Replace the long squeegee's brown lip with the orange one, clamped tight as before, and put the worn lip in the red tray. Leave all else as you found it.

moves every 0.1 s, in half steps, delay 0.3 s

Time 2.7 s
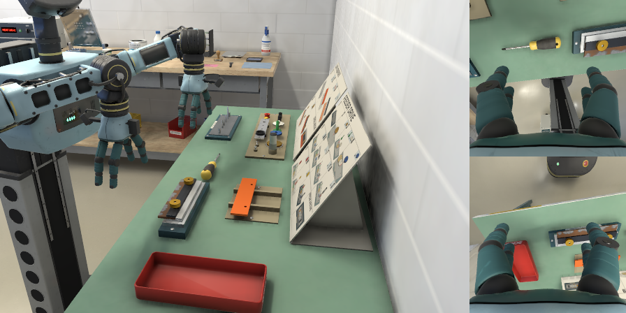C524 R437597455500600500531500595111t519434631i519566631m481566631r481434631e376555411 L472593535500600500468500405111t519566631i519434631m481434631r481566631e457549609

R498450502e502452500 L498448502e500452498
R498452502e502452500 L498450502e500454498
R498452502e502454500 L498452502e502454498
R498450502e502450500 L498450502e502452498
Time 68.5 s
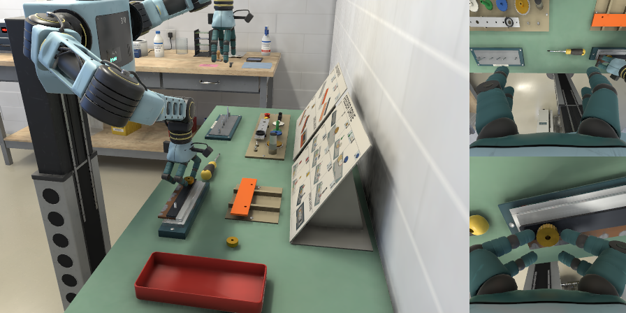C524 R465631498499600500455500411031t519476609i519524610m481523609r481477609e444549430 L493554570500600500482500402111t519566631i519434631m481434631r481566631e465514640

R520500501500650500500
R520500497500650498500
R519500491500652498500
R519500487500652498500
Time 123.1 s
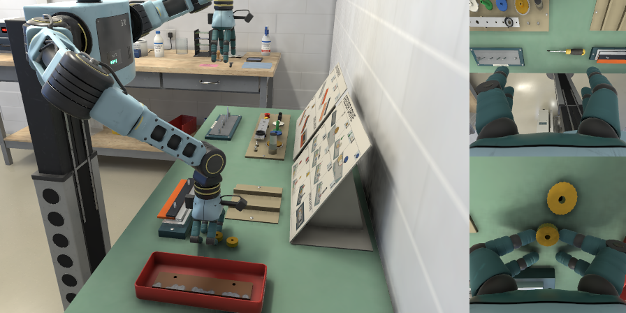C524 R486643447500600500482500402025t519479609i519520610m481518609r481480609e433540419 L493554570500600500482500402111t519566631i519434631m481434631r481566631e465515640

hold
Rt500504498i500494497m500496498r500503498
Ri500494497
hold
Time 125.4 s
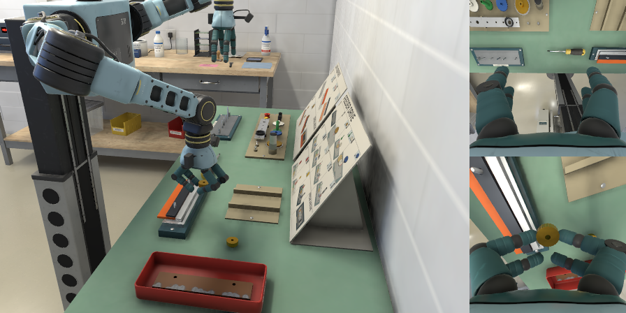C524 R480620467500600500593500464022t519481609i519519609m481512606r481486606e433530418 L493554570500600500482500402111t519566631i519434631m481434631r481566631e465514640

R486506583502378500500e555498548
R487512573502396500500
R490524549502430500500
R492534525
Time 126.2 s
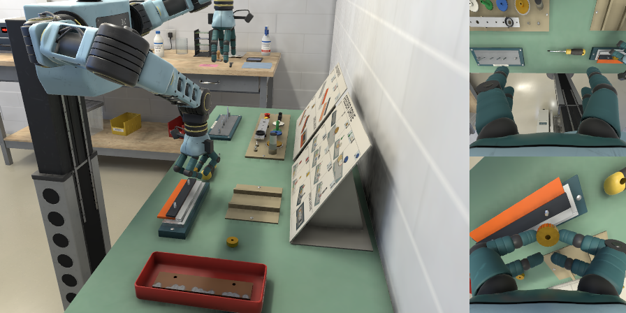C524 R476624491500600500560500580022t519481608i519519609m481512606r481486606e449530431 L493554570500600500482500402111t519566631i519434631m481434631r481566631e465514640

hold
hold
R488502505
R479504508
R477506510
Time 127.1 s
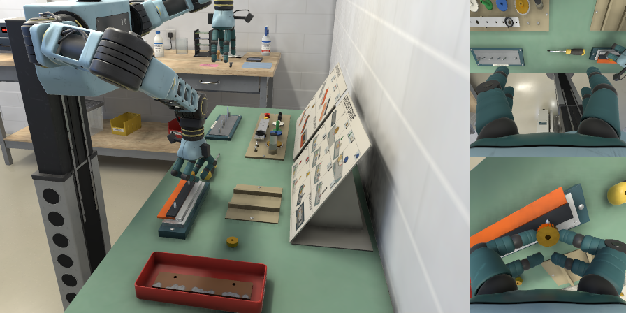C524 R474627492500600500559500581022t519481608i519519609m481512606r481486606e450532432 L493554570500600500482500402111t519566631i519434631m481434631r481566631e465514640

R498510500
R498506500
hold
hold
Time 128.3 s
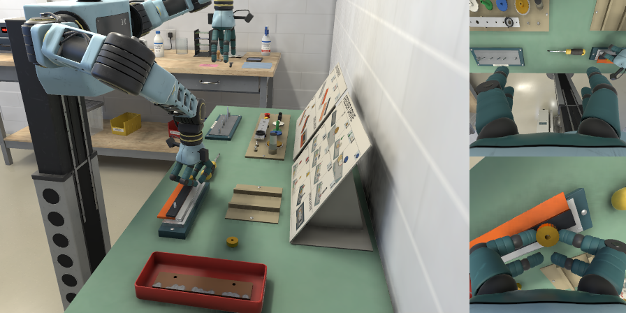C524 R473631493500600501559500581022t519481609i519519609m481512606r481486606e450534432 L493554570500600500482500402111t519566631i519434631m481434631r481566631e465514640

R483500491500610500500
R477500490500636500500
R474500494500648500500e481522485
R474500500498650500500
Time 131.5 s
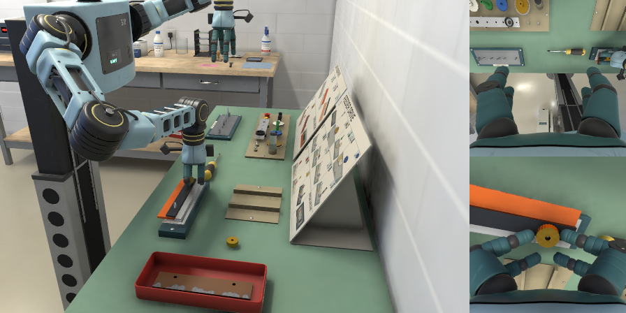C524 R474632496500600500495500600031t519476609i519523609m481516606r481482606e435566431 L493554570500600500482500402111t519566631i519434631m481434631r481566631e465514640

R498496502500482500500m500503501r500498501
R497494508500452498500
R495496516500410498500
R491498519500374500500e526478506
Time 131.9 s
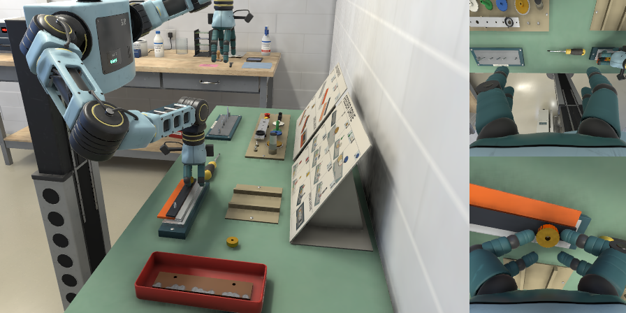C524 R474632496500600500493500600031t519476609i519524609m481522608r481478608e435566431 L493554570500600500482500402111t519566631i519434631m481434631r481566631e465514640

R485500519498356500500e528472504
R481498515498350500500
R477498512500350500500
R475498508500350500500
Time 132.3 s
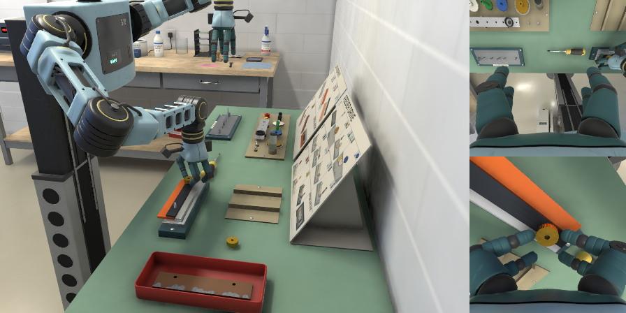C524 R473631499500600500443500582031t519476609i519524609m481523609r481477609e437564432 L493554570500600500482500402111t519566631i519434631m481434631r481566631e465514640

R474500502500350500500
R474500496500350500500
R475498490500348500500e509466491
R479498486500348500500e509462489
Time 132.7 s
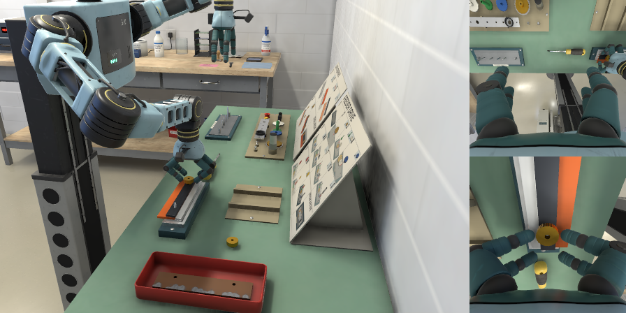C524 R470631501500600500400500507031t519476609i519524609m481523609r481477609e441559432 L493554570500600500482500402111t519566631i519434631m481434631r481566631e465514640

R481498483500350500500e507462488
R486500479500350500500e505462488
R490500477500350500500
R496500476498350500500
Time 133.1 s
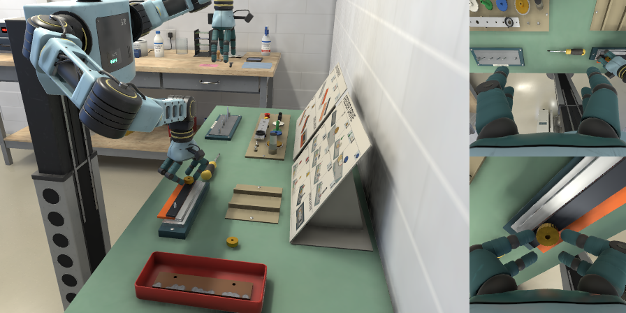C524 R466631499501600500433500426031t519476609i519524609m481523609r481477609e442554430 L493554570500600500482500402111t519566631i519434631m481434631r481566631e465514640

R502498476498350500500
R508498477500348500500
R512498479500348502500
R515500483500348500500
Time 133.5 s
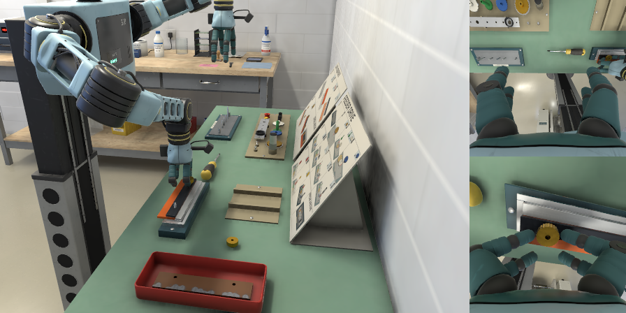C524 R465631495501600500515500401031t519476609i519524609m481523609r481477609e443548428 L493554570500600500482500402111t519566631i519434631m481434631r481566631e465514640

R517500487500350500500e517466509
R521498492498350500500
R522498498498350500500
R522498504500348500500
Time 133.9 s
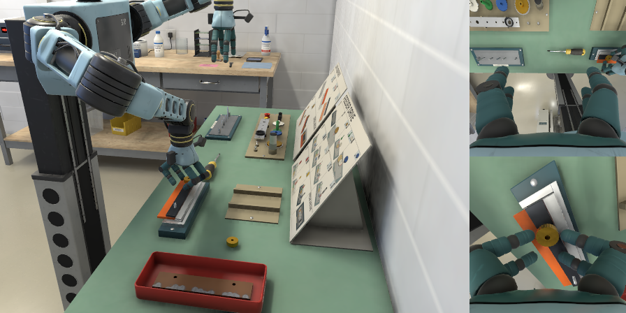C524 R467631492500600500587500450031t519476609i519524609m481523609r481477609e444542427 L493554570500600500482500402111t519566631i519434631m481434631r481566631e465514640

R520498507500348500500
R515498509500368500500t500505500i500495500m500495500r500504500
R511500509500406500500
Rt500505500i500495500r500504500
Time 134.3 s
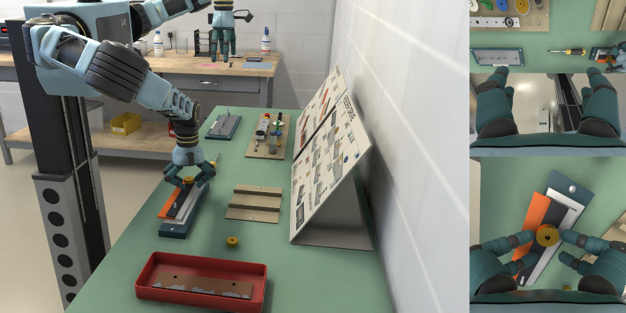C524 R471631492500600500593500537031t519476609i519524609m481523609r481477609e447537430 L493554570500600500482500402111t519566631i519434631m481434631r481566631e465514640

R500500500500494500500t500500499m500495500r500504500
R492498495500540500500t500499500i500501500r500504501
R487500491500588500500t500502498i500497498m500499499r500501499e489510489
R481500489500626500500t500505498i500495497m500497498r500503498e483512483
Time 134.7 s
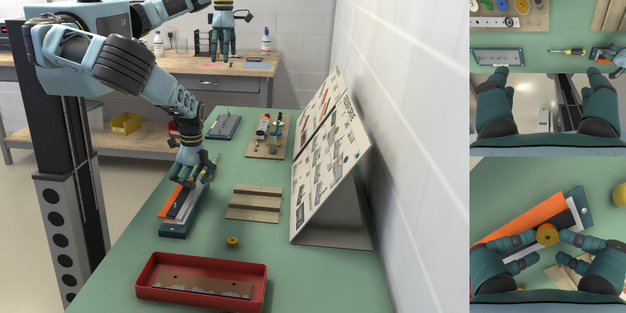C524 R473631493500600500562500578024t519480609i519520609m481519609r481481609e450535433 L493554570500600500482500402111t519566631i519434631m481434631r481566631e465514640

R477500490500644500500i500494497
R474500496500650500500
R474500502500652500500
R475500508500652500500
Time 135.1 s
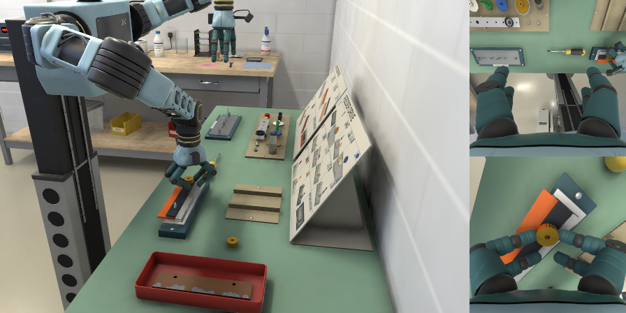C524 R471631491500600500593500537023t519480609i519520609m481516608r481484608e448536431 L493554570500600500482500402111t519566631i519434631m481434631r481566631e465514640

R477500512500652500500
R481498515500650500500
R485498519500650500500
R488500521500652500500e496532506
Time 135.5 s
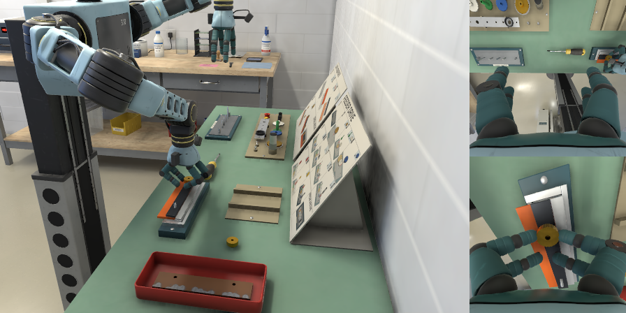C524 R467631492500600500587500450022t519481609i519520609m481514607r481485607e445541428 L493554570500600500482500402111t519566631i519434631m481434631r481566631e465514640

R494500524500652498500e499532510
R500500524500652498500e501530512
R504500522500652500500
R508500521500652500500
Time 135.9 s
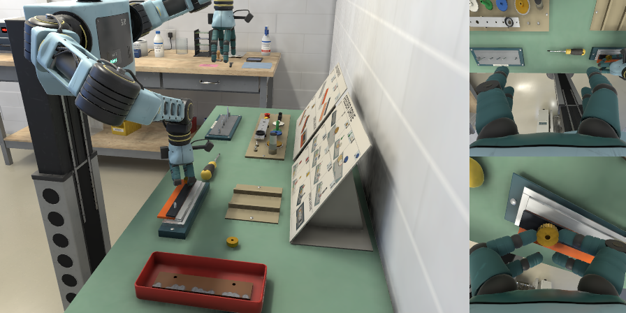C524 R465631495500600500515500401023t519481609i519520609m481514607r481485607e443547427 L493554570500600500482500402111t519566631i519434631m481434631r481566631e465514640

R513500517500652500500
R517500513500650500500
R520500507500650498500
R522500504500652498500e493528510
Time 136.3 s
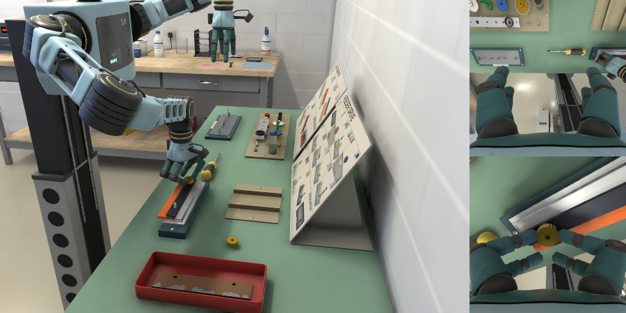C524 R466631499500600500432500427022t519481609i519520609m481514607r481485607e443552430 L493554570500600500482500402111t519566631i519434631m481434631r481566631e465514640

R522500498500652498500e492524505
R521500493500652500500
R517500487500650500500
R515500483500650500500
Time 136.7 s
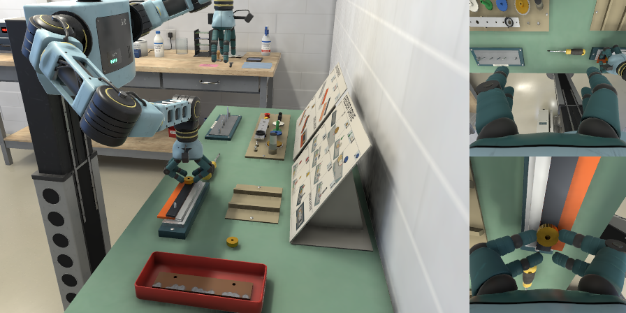C524 R470631500500600500400500507022t519481609i519520609m481514607r481485607e441558432 L493554570500600500482500402111t519566631i519434631m481434631r481566631e465514640

R512500479500652498500
R507500480500632498500t500502500i500497499
R503498484500596498500t500499500i500500501
R499498492500556500500t500498500i500502500m500502500r500498500
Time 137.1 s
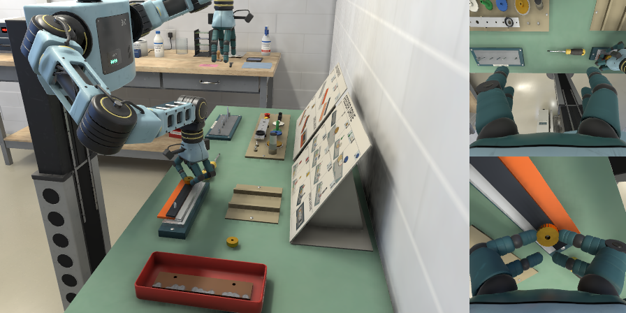C524 R473631498500600500443500582022t519481609i519520609m481514607r481485607e439563432 L493554570500600500482500402111t519566631i519434631m481434631r481566631e465514640

R498500496t500496500i500504500m500505500r500495500
hold
hold
Ri500501500m500505501r500496501
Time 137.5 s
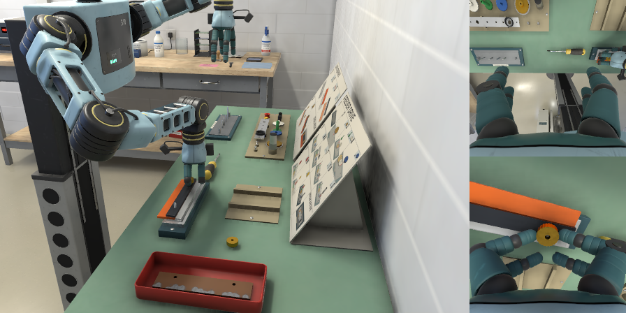C524 R474631496500600500494500600026t519479609i519521610m481515607r481485607e435566431 L493554570500600500482500402111t519566631i519434631m481434631r481566631e465514640

Rr500496502
R498498500500498498500m500504502
R498498502500488498500
R498498506500468498500m500502501e510488501
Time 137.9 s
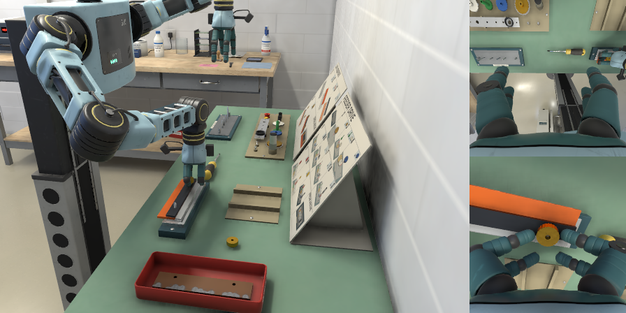C524 R474631496500600500496500600031t519476609i519524609m481520607r481480607e435566431 L493554570500600500482500402111t519566631i519434631m481434631r481566631e465514640

R495498512500428500500
R493498518500390500500
R487500519500364500500
R483500519500354500500
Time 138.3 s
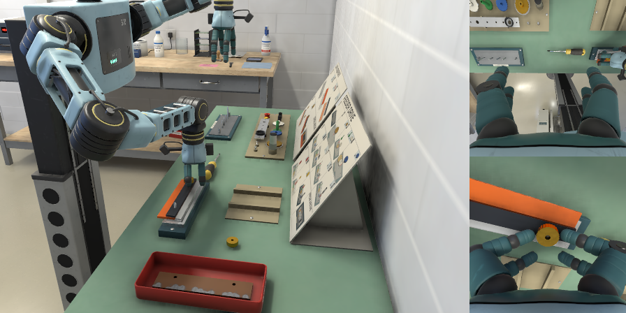C524 R474631497501600500485500599031t519476609i519524609m481523609r481477609e435566431 L493554570500600500482500402111t519566631i519434631m481434631r481566631e465514640

R479500514500350500500
R475498510498348500500e520470497
R474498504500348500500e518468497
R474498498500348500500e515466493
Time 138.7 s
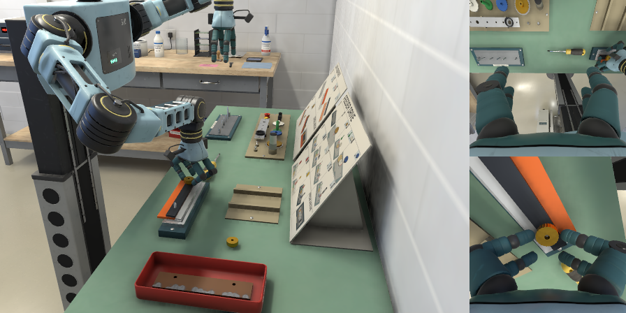C524 R472631500501600500419500559031t519476609i519524609m481523609r481477609e439562432 L493554570500600500482500402111t519566631i519434631m481434631r481566631e465514640

R475500492500350500500e509468491
R477500488500350500500e507468490
R479500484498350500500e505468488
R483498481498350500500e505466488
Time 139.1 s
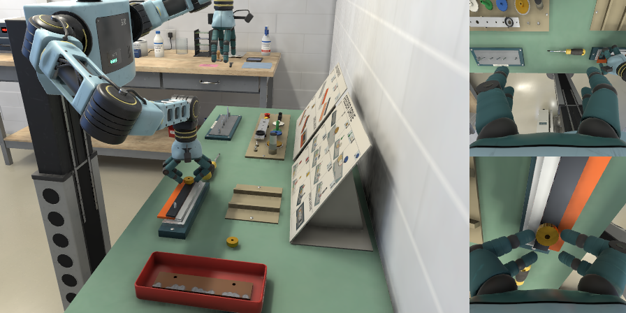C524 R468631500500600500404501473031t519476609i519524609m481523609r481477609e442557431 L493554570500600500482500402111t519566631i519434631m481434631r481566631e465514640

R488498477498348500500e503466488
R494498475500348500500e503462488
R498500476500348500500e505462492
R504500476500350500500
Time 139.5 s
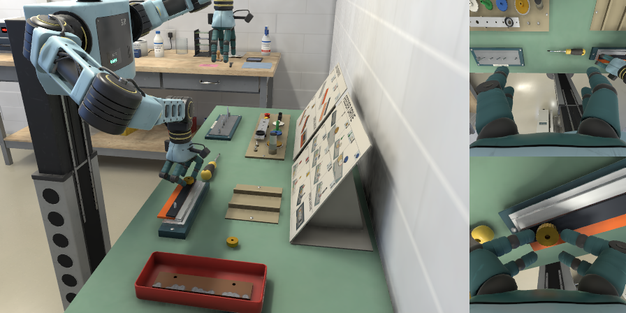C524 R465631498501600500460500408031t519476609i519524609m481523609r481477609e443552429 L493554570500600500482500402111t519566631i519434631m481434631r481566631e465514640

R510500479498350500500
R513498481498350500500
R517498485498348500500
R519498489500348500500
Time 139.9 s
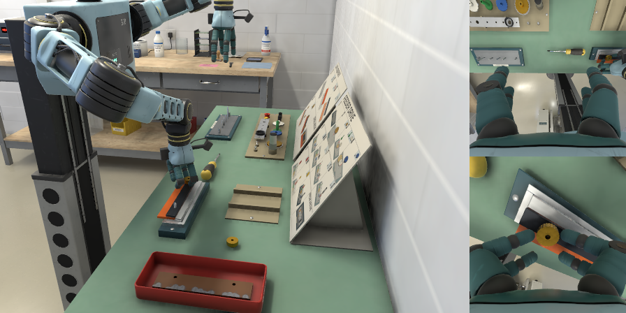C524 R465631494501600500547500412031t519476609i519524609m481523609r481477609e443545427 L493554570500600500482500402111t519566631i519434631m481434631r481566631e465514640

R522500496500348500500
R522500500500350500500e525468520
R522500506498350500500
R519498509498356500500t500505500i500495500m500495501r500505501
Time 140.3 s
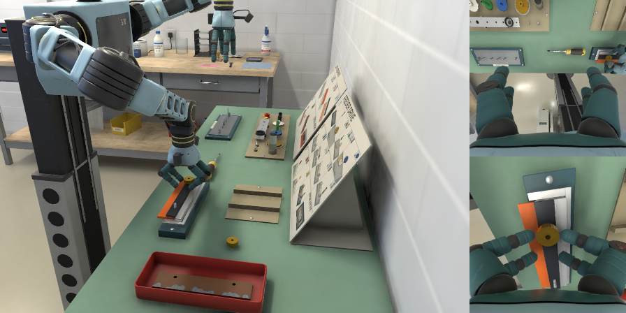C524 R468631491501600500598499482031t519476609i519524609m481523609r481477609e445540428 L493554570500600500482500402111t519566631i519434631m481434631r481566631e465514640

R513498511498386500500
R508498507500424500500t500505500i500495500m500495500r500505500
R502498502500472500500t500500499i500495500m500495500r500505500
R496498498500514500500t500502498i500498498m500498498r500502498
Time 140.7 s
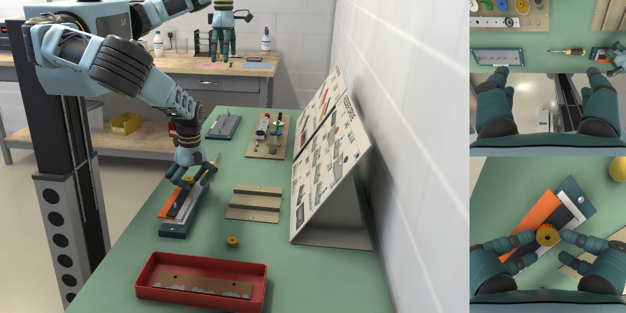C524 R472631492500600500577500564027t519478609i519522609m481522609r481479609e449535432 L493554570500600500482500402111t519566631i519434631m481434631r481566631e465514640

R490500493500566500500t500503497i500495496m500497497r500503497
R483500489500610500500t500505498i500495496m500497497r500503497
R477500490502638500500m500497498
R475498492500648500500
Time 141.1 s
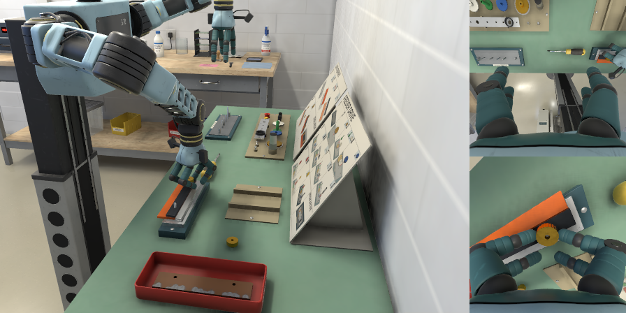C524 R473631493500600500567500574024t519480609i519520610m481517609r481484609e450534433 L493554570500600500482500402111t519566631i519434631m481434631r481566631e465514640

R474498498500650500500
R474500504500652500500i500494497e483524487
R475500510500652500500
R479500514502652498500
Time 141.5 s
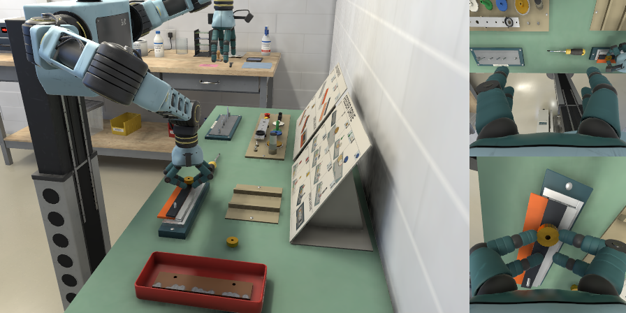C524 R470631491500600500600500505022t519481609i519520609m481514606r481486606e447538429 L493554570500600500482500402111t519566631i519434631m481434631r481566631e465514640

R483500517500652500500
R486500521500652500500
R492500523500650500500
R496500524500650498500e499532510
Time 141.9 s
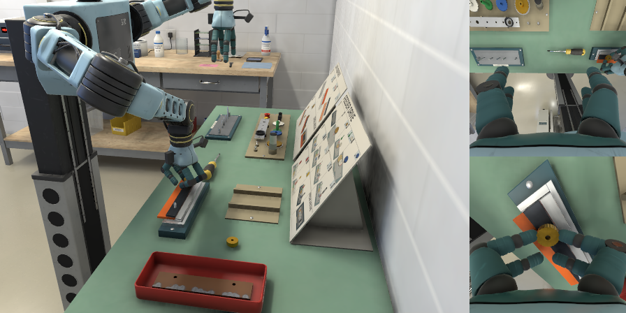C524 R466631493500600500566500425022t519481609i519520609m481514606r481486606e444543427 L493554570500600500482500402111t519566631i519434631m481434631r481566631e465514640

R502500522502652498500e499530512
R506498523502652500500
R511498519502652500500
R515498515500650500500
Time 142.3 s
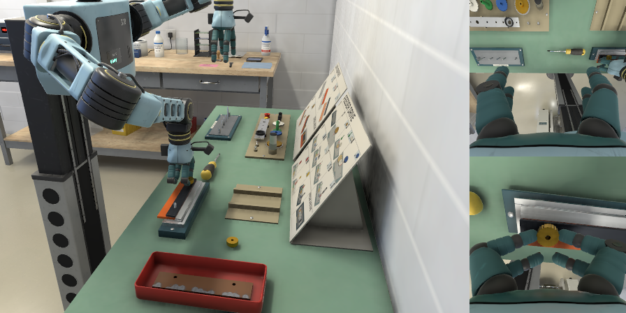C524 R465631497500600500483500401022t519481609i519520609m481514606r481486606e443549428 L493554570500600500482500402111t519566631i519434631m481434631r481566631e465514640

R519500511500652500500
R520500507500652500500
R522500502500652500500e491528507
R520500495500650500500e490524505
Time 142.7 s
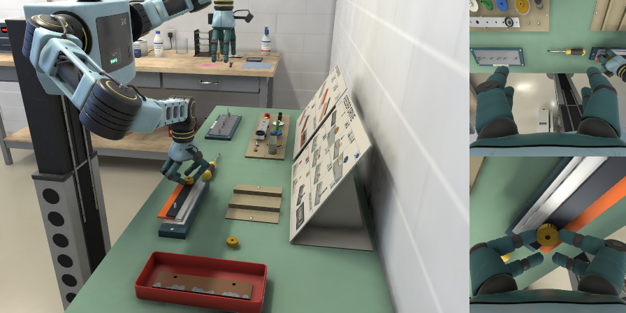C524 R467631500500600500412500452022t519481609i519520609m481514606r481486606e442555430 L493554570500600500482500402111t519566631i519434631m481434631r481566631e465514640

R519500491500650498500e486522501
R517498485500650498500e482524499
R513498481500652500500e478524496
R509500481500646500500t500502499i500496498e478522496
